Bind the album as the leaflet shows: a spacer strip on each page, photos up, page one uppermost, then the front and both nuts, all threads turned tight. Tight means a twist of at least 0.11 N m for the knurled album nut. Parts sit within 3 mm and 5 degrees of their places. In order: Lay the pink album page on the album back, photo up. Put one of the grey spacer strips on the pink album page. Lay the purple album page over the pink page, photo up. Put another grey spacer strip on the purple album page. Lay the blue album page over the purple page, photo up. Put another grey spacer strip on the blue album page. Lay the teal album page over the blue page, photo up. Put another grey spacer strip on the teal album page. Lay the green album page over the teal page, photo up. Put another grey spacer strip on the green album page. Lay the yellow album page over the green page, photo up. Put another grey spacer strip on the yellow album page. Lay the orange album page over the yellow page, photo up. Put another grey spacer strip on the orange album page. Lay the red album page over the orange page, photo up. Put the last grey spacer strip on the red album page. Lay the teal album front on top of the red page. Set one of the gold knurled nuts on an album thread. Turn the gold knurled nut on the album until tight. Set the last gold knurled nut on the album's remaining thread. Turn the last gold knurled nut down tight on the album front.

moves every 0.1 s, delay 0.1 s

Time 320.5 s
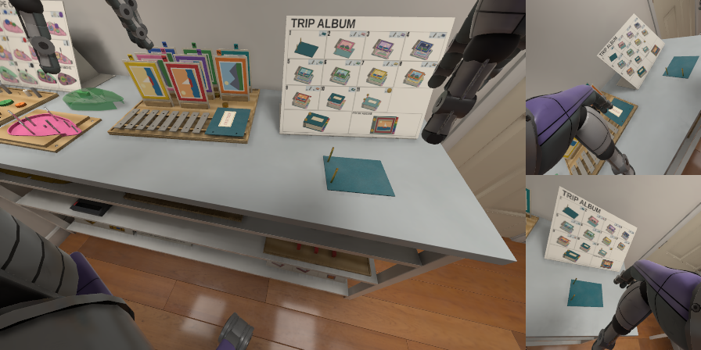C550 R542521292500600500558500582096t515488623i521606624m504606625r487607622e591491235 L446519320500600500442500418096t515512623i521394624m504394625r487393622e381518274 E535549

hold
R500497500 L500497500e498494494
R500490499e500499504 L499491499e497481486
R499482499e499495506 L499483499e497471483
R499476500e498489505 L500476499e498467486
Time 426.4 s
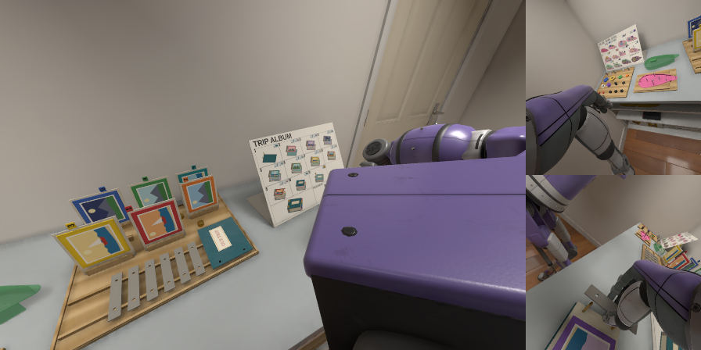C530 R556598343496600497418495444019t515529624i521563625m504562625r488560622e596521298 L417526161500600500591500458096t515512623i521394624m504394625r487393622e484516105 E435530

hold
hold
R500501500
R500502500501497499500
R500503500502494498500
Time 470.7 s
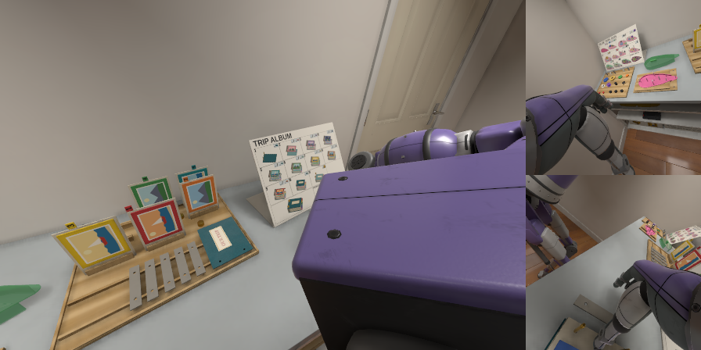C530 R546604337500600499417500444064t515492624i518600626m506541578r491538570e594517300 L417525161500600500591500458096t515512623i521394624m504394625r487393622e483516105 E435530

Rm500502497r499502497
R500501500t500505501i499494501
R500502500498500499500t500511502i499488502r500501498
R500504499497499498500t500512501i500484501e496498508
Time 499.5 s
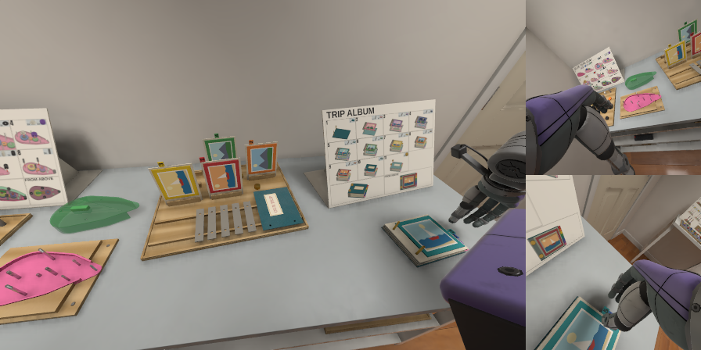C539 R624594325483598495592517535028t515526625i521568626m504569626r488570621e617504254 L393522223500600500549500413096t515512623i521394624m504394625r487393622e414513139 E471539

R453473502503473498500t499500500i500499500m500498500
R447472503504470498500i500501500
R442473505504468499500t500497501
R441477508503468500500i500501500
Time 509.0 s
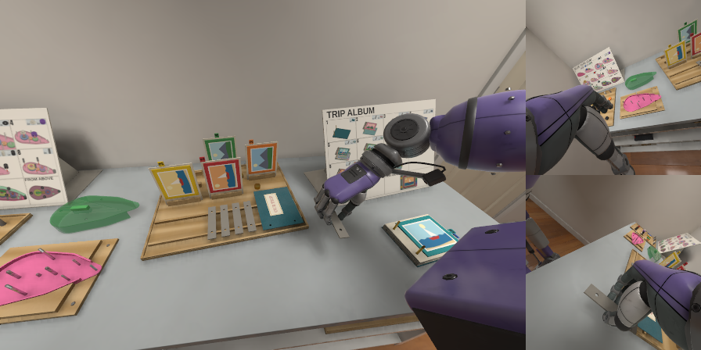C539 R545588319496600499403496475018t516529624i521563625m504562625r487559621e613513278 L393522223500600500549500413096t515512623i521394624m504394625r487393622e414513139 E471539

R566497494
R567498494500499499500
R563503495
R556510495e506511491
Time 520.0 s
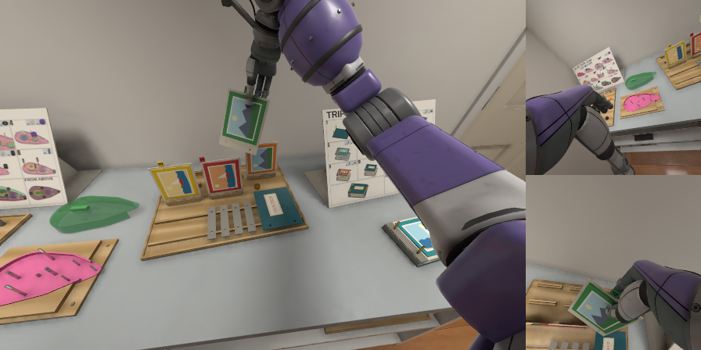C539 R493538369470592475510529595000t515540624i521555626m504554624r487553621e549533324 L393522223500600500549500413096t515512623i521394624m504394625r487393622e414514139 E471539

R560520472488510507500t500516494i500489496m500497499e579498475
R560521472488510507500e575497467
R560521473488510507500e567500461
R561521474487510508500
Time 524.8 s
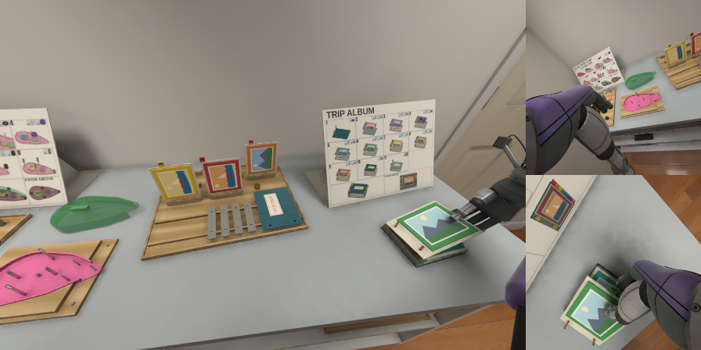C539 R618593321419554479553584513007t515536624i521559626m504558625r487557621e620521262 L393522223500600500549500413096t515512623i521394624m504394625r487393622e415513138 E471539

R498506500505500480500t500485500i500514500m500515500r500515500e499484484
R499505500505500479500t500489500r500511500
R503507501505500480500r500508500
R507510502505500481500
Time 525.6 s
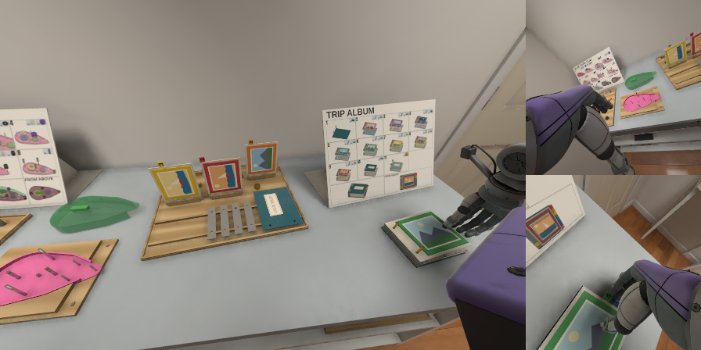C539 R624601323463592490590538523040t515519624i521574626m504574625r487575622e618508257 L393522223500600500549500413096t515512623i521394624m504394625r487393622e415513138 E471539

R510491503504500486500
R505483502503500489500t500504500i500496500m500498500r500497500e498492494
R499476501502499493500t500506500i500494500m500496500r500495500
R492474502501496497500i500494500m500496500r500495500
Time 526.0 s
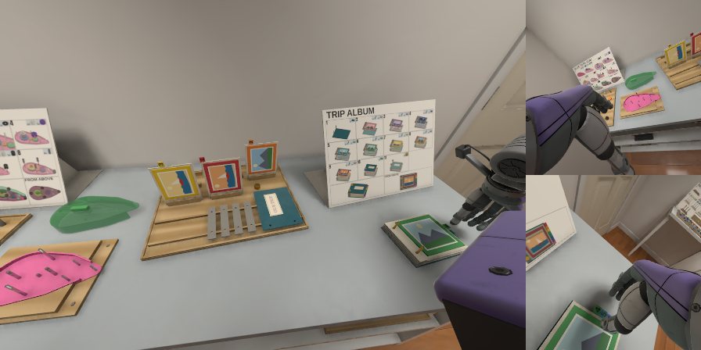C539 R628596325481598495595520524037t515521624i521572626m504573625r488574622e616504256 L393522223500600500549500413096t515512623i521394624m504394625r487393622e415513138 E471539

R476479505501488499500t500504500m500496500r500495500
R460487508502479499500i500497499m499500500r500497500
R447494511503473499500t500507499i500495499m500499500
R440499512503469498500t500501500i500499500
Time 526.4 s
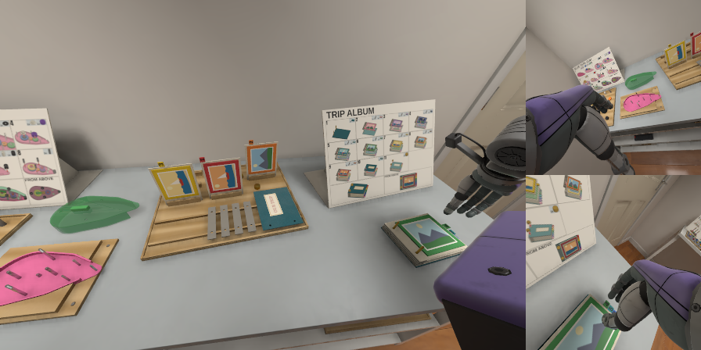C539 R616588327485599494588516545027t515526624i521566625m504570625r488568621e615500253 L393522223500600500549500413096t515512623i521394624m504394625r487393622e415513138 E471539

R435501513504467498500t500499500i500502500m500497500e502508510
R436501513504468498500e503512514
R436500513504468499500e503514518
R435501512503467499500
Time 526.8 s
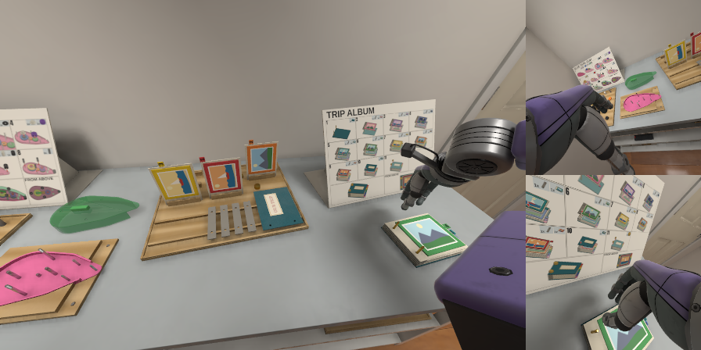C539 R588587333492599494556509582026t515527624i521567625m504567625r488568621e616503257 L393522223500600500549500413096t515512623i521394624m504394625r487393622e415513138 E471539

R437501510503467499500
R436501509503467499500
R437500507503467499500
R438500506503467500500
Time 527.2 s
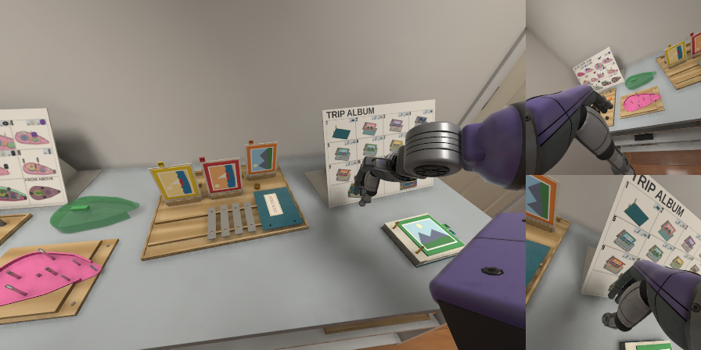C539 R561588337497600496511505599026t515526624i521567625m504567625r488568621e616510269 L393522223500600500549500413096t515512623i521394624m504394625r487393622e415513138 E471539

R439501504503467500500
R439501502503468500500
R441500500502468501500
R440500498501467501500
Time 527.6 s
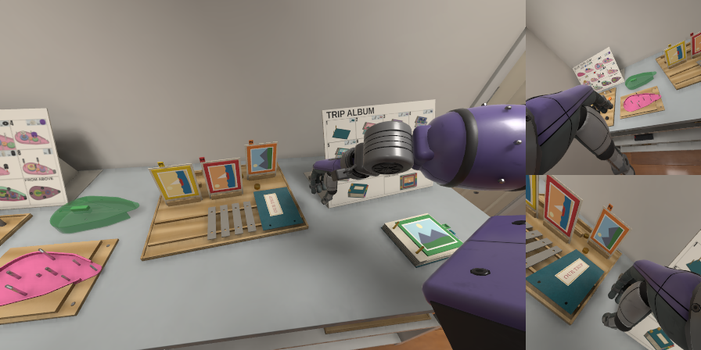C539 R534588338499600499462501592026t515526624i521567625m504567625r488568621e613524283 L393522223500600500549500413096t515512623i521394624m504394625r487393622e415513138 E471539

R442501497501468501500
R442501495502468501500e469541533
R440500493501467501500e462538534
R442500493501467501500e457533532
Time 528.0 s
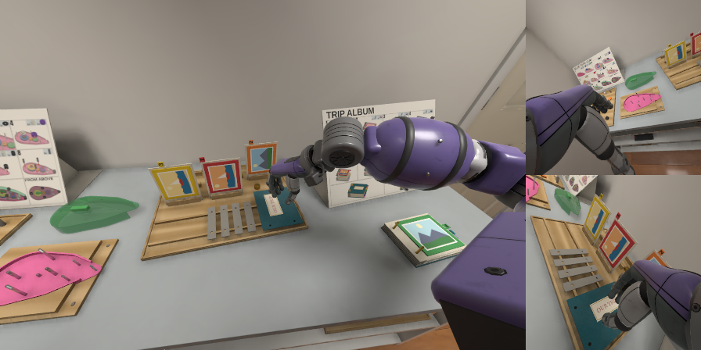C539 R508588336499600500422499563026t515526624i521567625m504567625r488568621e602543298 L393522223500600500549500413096t515512623i521394624m504394625r487393622e414513138 E471539

R442501492501467501500e452529530
R443500492501468501500
R441500491501467501500
R444502492500469501500
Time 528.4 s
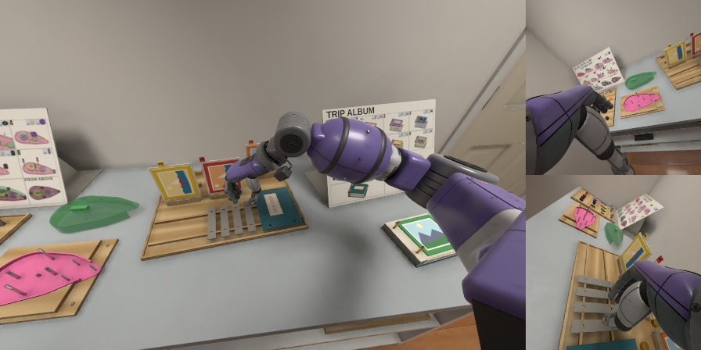C539 R483588333498600500402498519026t515526624i521567625m504567625r488568621e581555311 L393522223500600500549500413096t515512623i521394624m504394625r487393622e414513138 E471539

R449507493500472501500
R460514494501477501500
R478519497501487501500
R491520499501494501500
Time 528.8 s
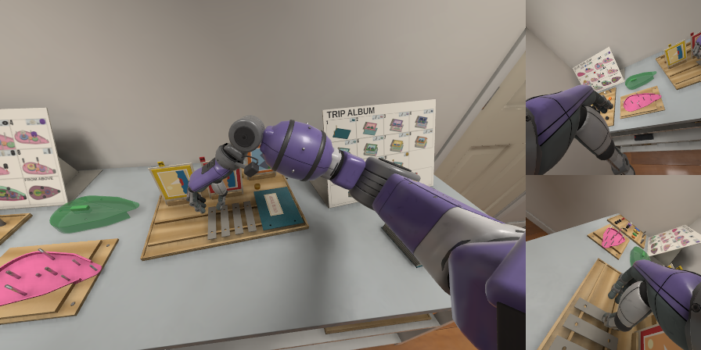C539 R463592330497600499402497480026t515526624i521568625m504567625r488568621e558561318 L393522223500600500549500413096t515512623i521394624m504394625r487393622e415513138 E471539

R498513500
R500506499500500500500
R500501500
hold
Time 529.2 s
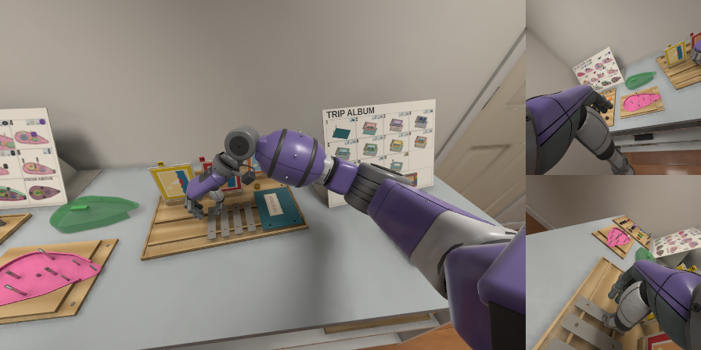C539 R462597330497600499403497478026t515526624i521568625m504567625r488568621e555564317 L393522223500600500549500413096t515512623i521394624m504394625r487393622e415513138 E471539

R500501500
R500510500
R500520500
R500521499
R500517499
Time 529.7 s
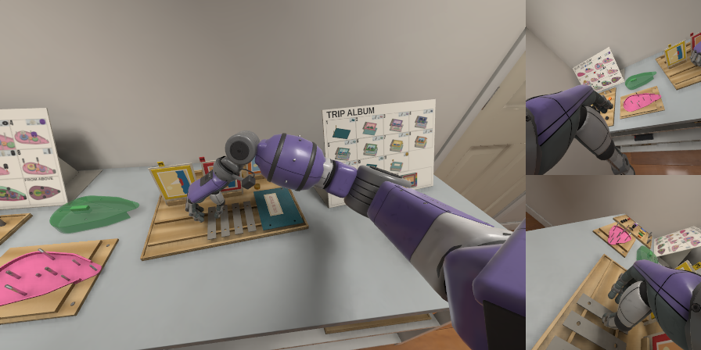C539 R462601330497600499403497478026t515526624i521568625m504567625r488568621e555566316 L393522223500600500549500413096t515512623i521394624m504394625r487393622e415513138 E471539

R498510500
R497506500t500502500i500499500m500498500r500497500
Rt500505500i500496500m500496500r500495500
Rm500496500r500495500
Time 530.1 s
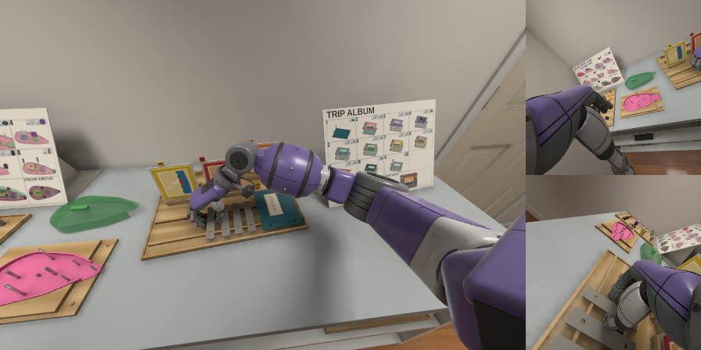C539 R461606329497600499403497478025t515527624i521567625m504567625r488567621e555568315 L393522223500600500549500413096t515512623i521394624m504394625r487393622e415513138 E471539

Rt500504500i500496500m500496500r500495500
Rt500501500i500501500m501500500
Rt500505499i500499500m500500499
Rt500508497i500497499m500499499
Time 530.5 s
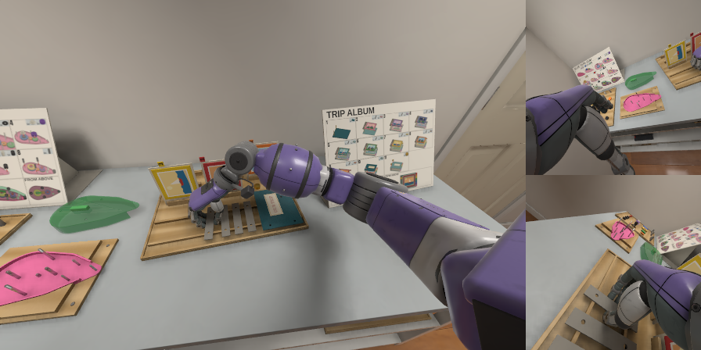C539 R461606329497600499403497478020t515529625i521565625m504563625r487561622e555568315 L393522223500600500549500413096t515512623i521394624m504394625r487393622e414513138 E471539

Rt500507498
Rt500507498i500495499m500497500
hold
hold
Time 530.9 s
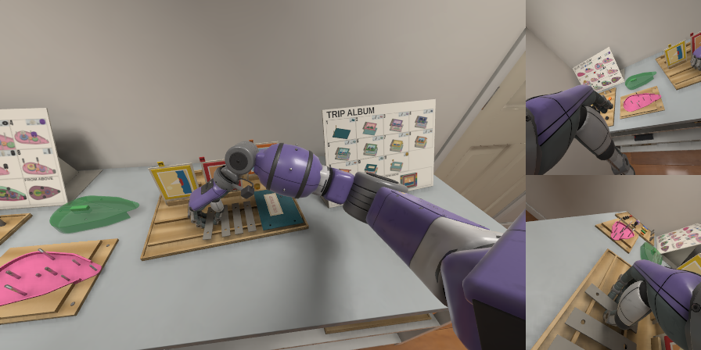C539 R461606329497600499403497478019t516531624i521565625m504564625r487561622e555568315 L393522223500600500549500413096t515512623i521394624m504394625r487393622e414513138 E471539

R500489500m500498499e500492503
R502477500
R514470498
R529470496
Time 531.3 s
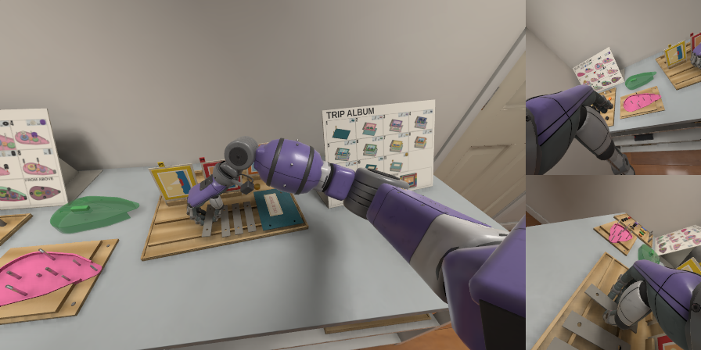C539 R461602329497600499403497478018t516531624i521565625m504563625r487561622e555565316 L393522223500600500549500413096t515512623i521394624m504394625r487393622e415513138 E471539

R545478495
R558490493
R563496492
R565497492
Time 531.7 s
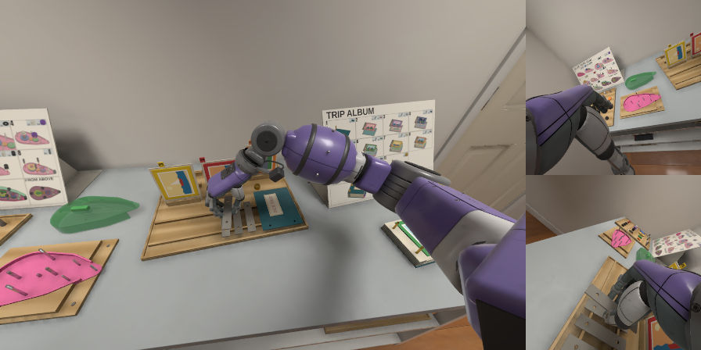C539 R479593327497600500402497478018t516531624i521565625m504563625r487561622e572560314 L393522223500600500549500413096t515512623i521394624m504394625r487393622e415513138 E471539

R565497492499499500500
R564496492
R564496493
R563497493
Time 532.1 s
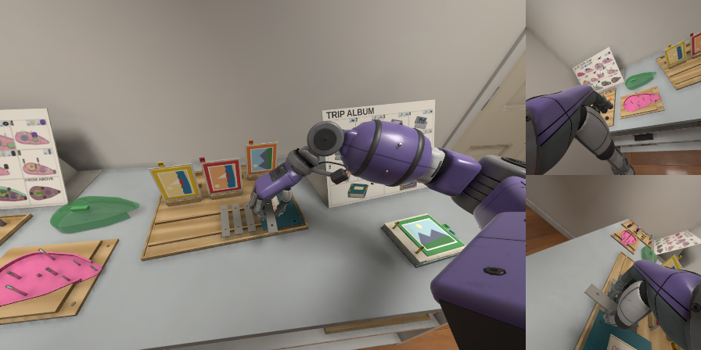C539 R507591324496600500403496477018t516531624i521564625m504563625r487561622e598549301 L393522223500600500549500413096t515512623i521394624m504394625r487393622e414513138 E471539

R563497493e532440460
R563496492e522442459
R563495493t499506499e515452460
R564496493500499499500
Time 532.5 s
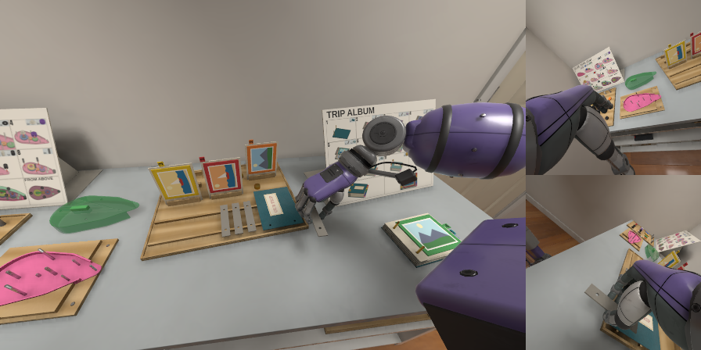C539 R534589321496600499403496477018t516531624i521564625m504563625r487561622e612523283 L393522223500600500549500413096t515512623i521394624m504394625r487393622e414513138 E471539

R564497493
R563497493
R563496493
R563498492
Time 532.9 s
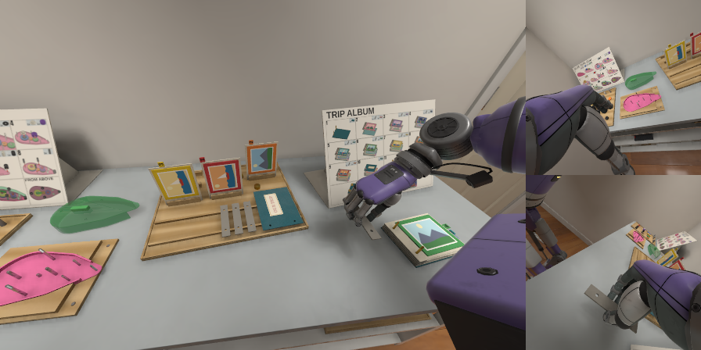C539 R562587318496600500403496477019t515530625i521564625m504563625r487561622e616510268 L393522223500600500549500413096t515512623i521394624m504394625r487393622e414513138 E471539

R558505493499499500500
R550512494
R530518497
R512520499
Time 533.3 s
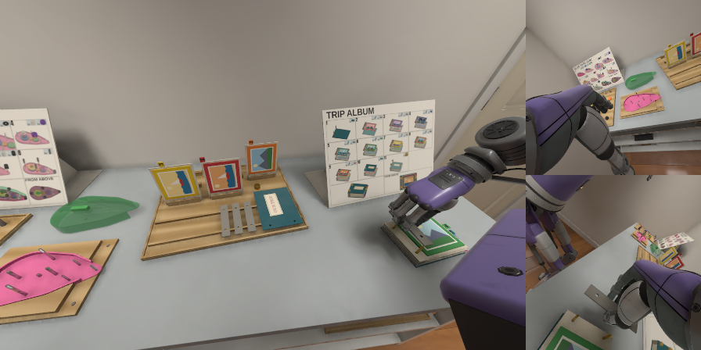C539 R587589315495600500403495476019t515530625i521564625m504563625r487561622e617508260 L393522223500600500549500413096t515512623i521394624m504394625r487393622e414513138 E471539

R503514500
R500505500
hold
hold
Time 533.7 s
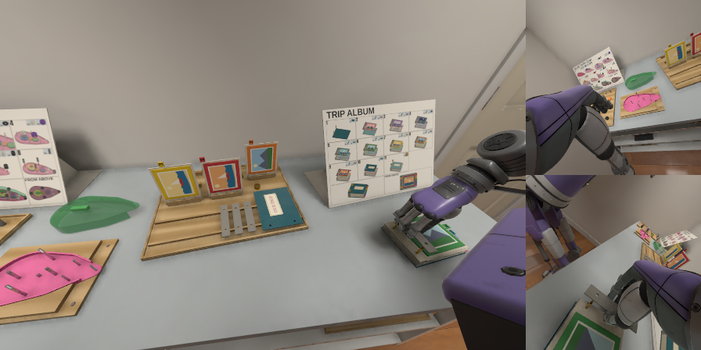C539 R590594314496600499403496476019t515530625i521564625m504563625r487561622e618511262 L393522223500600500549500413096t515512623i521394624m504394625r487393622e414513138 E471539

R500500500500499499500
R501502500500497499500
R501504501500495499500
R501505501500495499500
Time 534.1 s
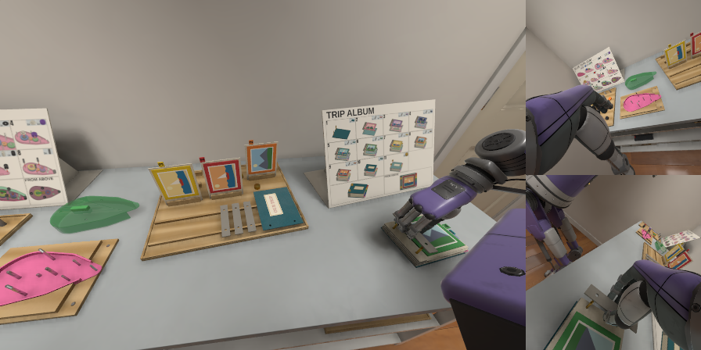C539 R590595314497600499403497474019t515530625i521564625m504563625r487561622e618511262 L393522223500600500549500413096t515512623i521394624m504394625r487393622e415513138 E471539

R501504501501495499500
R500504500
R500504500500499500500
R500504500
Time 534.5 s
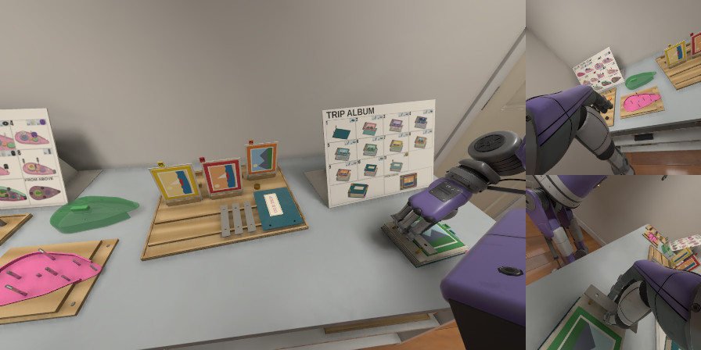C539 R590597315498600500405498468019t515530625i521564625m504563625r487561622e618512264 L393522223500600500549500413096t515512623i521394624m504394625r487393622e414513138 E471539

R500503500
R500504500
R500504500
R500503500
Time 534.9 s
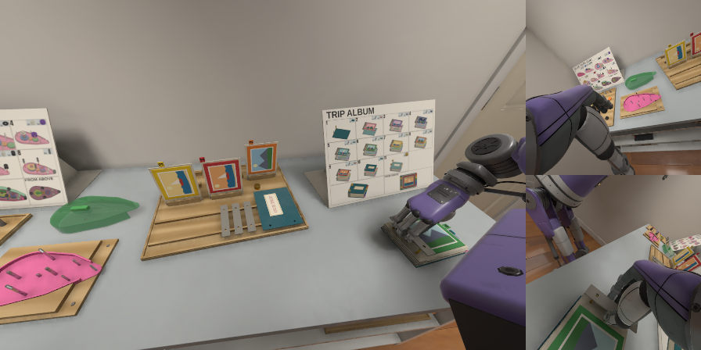C539 R590598315498600499405498467019t515530625i521564625m504563625r487561622e618513265 L393522223500600500549500413096t515512623i521394624m504394625r487393622e414513138 E471539

hold
hold
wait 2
Rt500504499i500498499m500499500
Rt500501500i500499500m500499500r500499500
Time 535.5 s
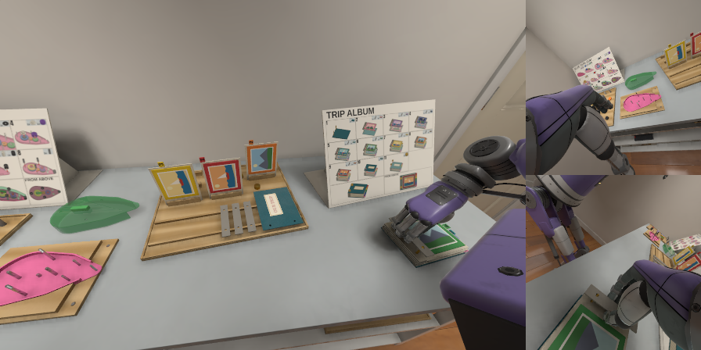C539 R590599315498600500405498467019t515530625i521564625m504563625r487561622e618513265 L393522223500600500549500413096t515512623i521394624m504394625r487393622e414513138 E471539

Rt500499500i500501500m500501500r500501500
Rt500498500i500502500m500502500r500502500
Rt500498500i500503500m500503500r500503500
Rt500497500i500503500m500503500r500504500
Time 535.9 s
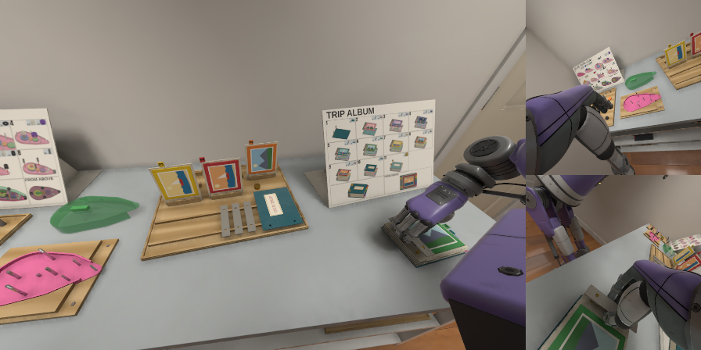C539 R590599314498600500405498467022t515528625i521566625m504565625r487563622e618513265 L393522223500600500549500413096t515512623i521394624m504394625r487393622e414513138 E471539

Rt500497500m500503500r500506500
hold
hold
hold
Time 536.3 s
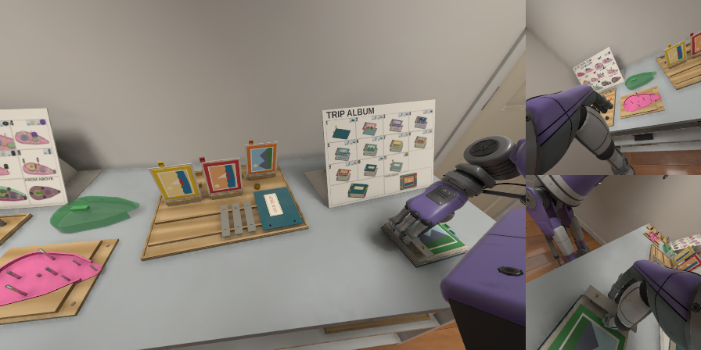C539 R590599314498600500405498468028t515525625i521568625m504568625r487569622e618513265 L393522223500600500549500413096t515512623i521394624m504394625r487393622e414513138 E471539

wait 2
R500494500500501500500t500507500i500495500m500495500r500494500
R500489499500503499500
R500492499501505498500t500507500i500495500m500495500r500494500
R500497499500507498500t500506500i500495500m500495500r500494500
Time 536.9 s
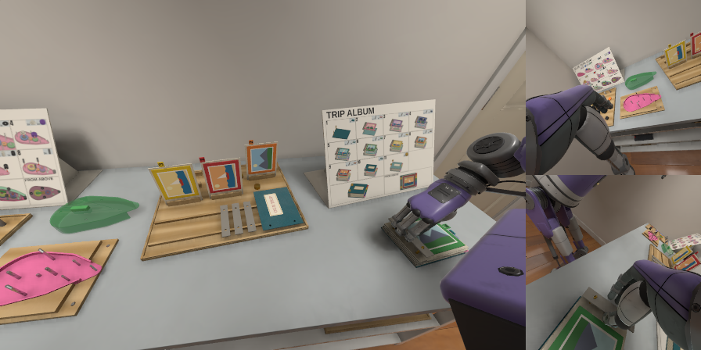C539 R590597314499600500405499469020t515530625i521565625m504564625r487565622e617512264 L393522223500600500549500413096t515512623i521394624m504394625r487393622e414513138 E471539

Rt500505500i500495500m500495500r500494500
R500500499t500506500i500495500m500495500r500494500
Rt500506500i500494500m500495500r500494500
Rt500506500i500494500m500495500r500494500
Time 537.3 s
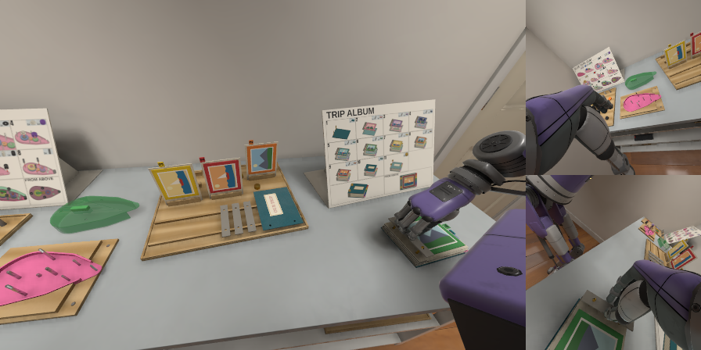C539 R590596314500600500403500475007t515536625i521559626m504558625r487557622e617510262 L393522223500600500549500413096t515512623i521394624m504394625r487393622e414513138 E471539

Rt500505500i500494500m500494500
Rt500503499i500498499m500499499r500497499
Rt501507497i500496498m500499499
Rt501512496i499494498m500498499
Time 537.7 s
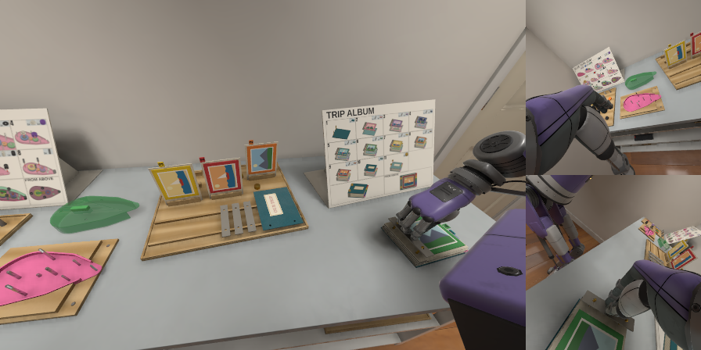C539 R590596314500600500403500475000t515542625i521553626m504552625r487552622e617510262 L393522223500600500549500413096t515512623i521394624m504394625r487393622e414513138 E471539

Rt501509497i499495498
Rt501504499i499497499m500499500
R500501500t501503499
R500503500i500496499
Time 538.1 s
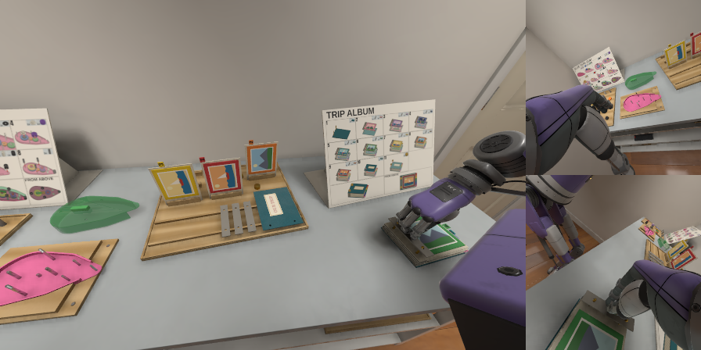C539 R590596314500600500403500475000t514544624i521554626m504552625r487551621e617510262 L393522223500600500549500413096t515512623i521394624m504394625r487393622e414513138 E471539

R500505500
R500504500i500497499
R500503500i500497499
R500502500t501508497i500494498m500499499
